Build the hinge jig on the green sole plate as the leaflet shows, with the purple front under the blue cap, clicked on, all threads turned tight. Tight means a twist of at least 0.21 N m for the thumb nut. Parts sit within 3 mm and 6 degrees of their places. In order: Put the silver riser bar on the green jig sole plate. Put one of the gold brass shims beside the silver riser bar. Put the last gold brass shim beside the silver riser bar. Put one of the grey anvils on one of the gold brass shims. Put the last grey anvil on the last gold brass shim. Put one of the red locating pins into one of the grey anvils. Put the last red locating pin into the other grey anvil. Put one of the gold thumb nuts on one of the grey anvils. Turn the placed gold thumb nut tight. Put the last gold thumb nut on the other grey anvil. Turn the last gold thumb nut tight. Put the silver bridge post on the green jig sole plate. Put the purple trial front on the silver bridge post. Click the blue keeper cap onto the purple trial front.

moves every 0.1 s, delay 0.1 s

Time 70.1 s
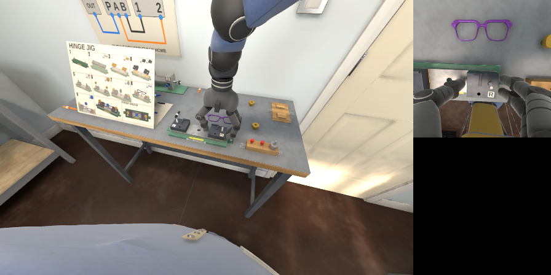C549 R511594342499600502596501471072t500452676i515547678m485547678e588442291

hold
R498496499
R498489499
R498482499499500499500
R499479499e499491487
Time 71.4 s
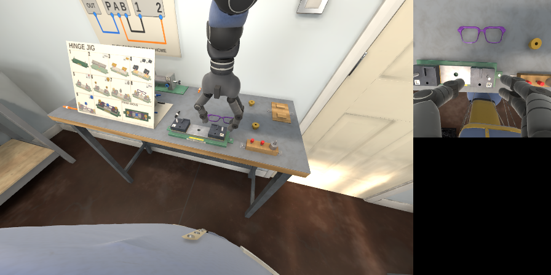C549 R511582342500600500596500471073t500452676i515547678m485547678e588437284

R512486494501519500500t500512500i500488500m500488500
R519494492500529500500t500512500i500488500m500488500e522502492
R524499491500536500500t500512500i500488500m500488500e526504492
R526499489500539500500t500511500i500488500m500488500e529506492
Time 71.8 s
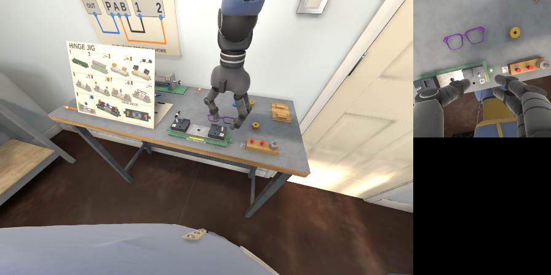C549 R518578340500600500581500441045t500466676i515534678m485534678e595436279

R526499489500540500500t500507499i500494499m500494499e530507491
R527499489500540499500t500502500i500497500m500497500e528506490
R526499489500540499500t500506499i500495499m500495499e527507489
R526500488500539499500t500514496i500488497m500488497e527507488
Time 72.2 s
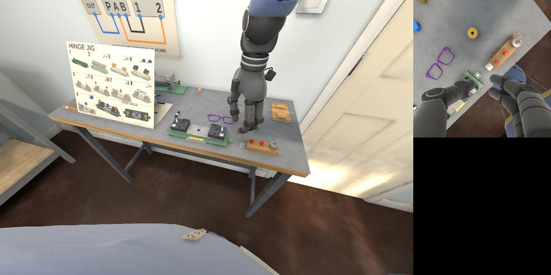C549 R530578335500600500533501406028t500474676i515525678m485525678e607439275

R523504490500535499500t500503499i500497499m500497499e524508492
R519509492500529499500t500496501i500502501m500502501e519509498
R511515496500518499500e511509506
R503517498t500495502e504507511
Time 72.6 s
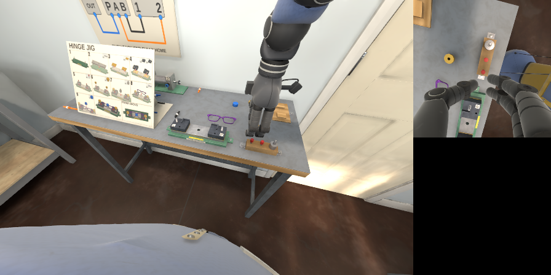C549 R539581331500600501485501401020t500478675i515521677m485521677e618442271

R499510499500501500500e501505508
R499502499500500500500
hold
hold
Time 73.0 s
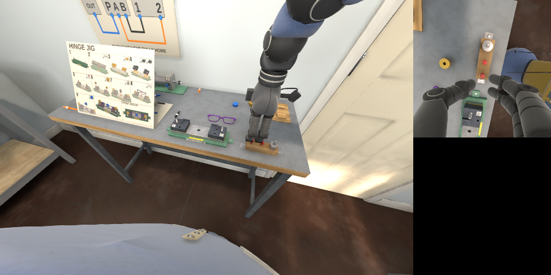C549 R540585331500600500483500402025t500475677i515523678m485523678e619444274

R498507500
R498515500500499500500
R498516500
R499512500
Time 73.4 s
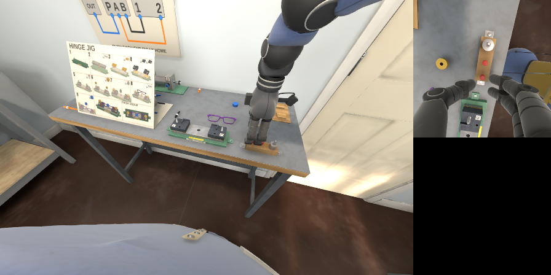C549 R540590331500600500483500401025t500475677i515523678m485523678e619446276

R499510499
R499508499
R499504499
hold
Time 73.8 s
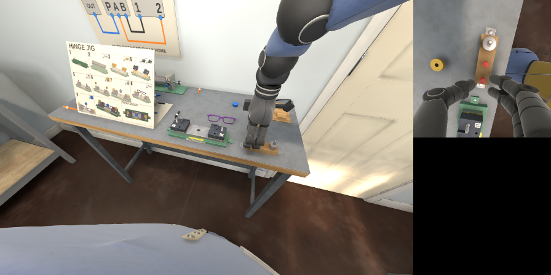C549 R540594331500600500483500401025t500475677i515523678m485523678e619449280

hold
Rt500504500i500496500m500496500
Rt500505500i500495500m500495500
Rt500505500i500495500
Rt500505500i500495500m500495500
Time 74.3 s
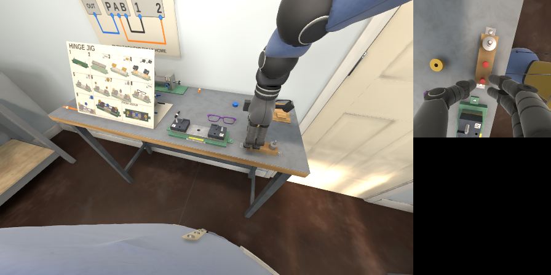C549 R540594331500600500483500401020t500478677i515521678m485521678e619449280

Rt500505500i500495500m500495500
Rt500505500i500495500m500495500
Rt500505500i500495500m500495500
Rt500505500i500495500m500495500
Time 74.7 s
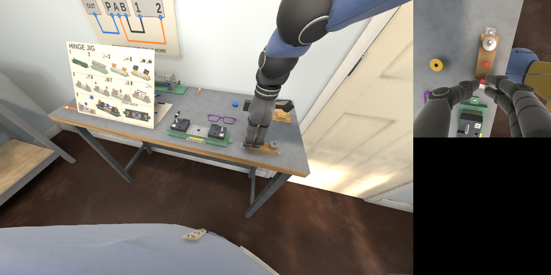C549 R540594331500600500483500401009t500484677i515515678m485515678e619449280

Rt500501500i500499500m500495500
Rt500499500m500495500
Rt500502499i500497499m500499500
Rt500506498i500495498m500498499
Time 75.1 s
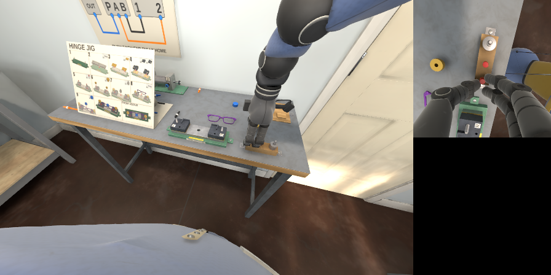C549 R540594331500600500483500401004t500485677i515514679m485510678e619449280

Rt500509497i500493498m500497498
Rt500509497i500492497m500496498
Ri500491497
hold
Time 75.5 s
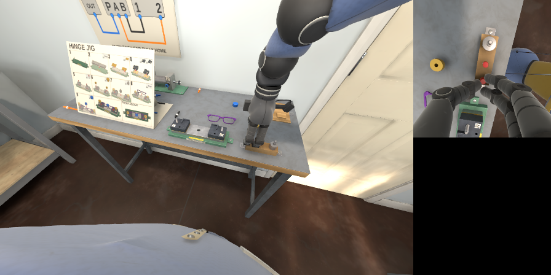C549 R540594331500600500483500401000t500488676i515514679m485507677e619449280

R498498500
R498495500i500490496e500498496
R499491499e501496493
R499486499e502495490
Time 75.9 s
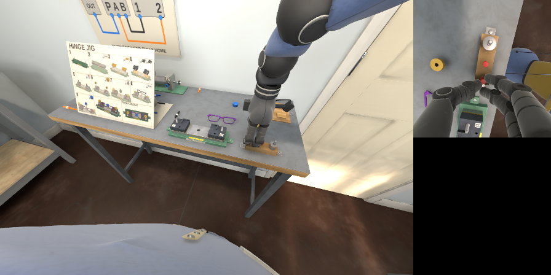C549 R540593331500600500483500401000t500489676i515514679m485505676e619448280

R499484499e503495489
R498484500e502495490
R498485500e502495491
R498491500
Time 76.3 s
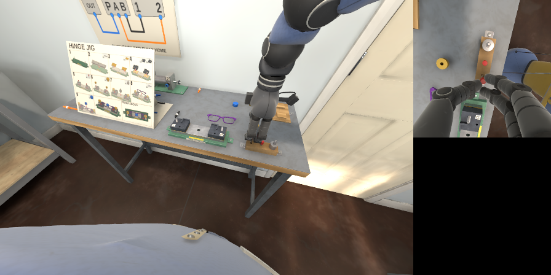C549 R540587331500600501483500401000t500489676i515514679m485505676e619445275

hold
R499499500
hold
R499497499
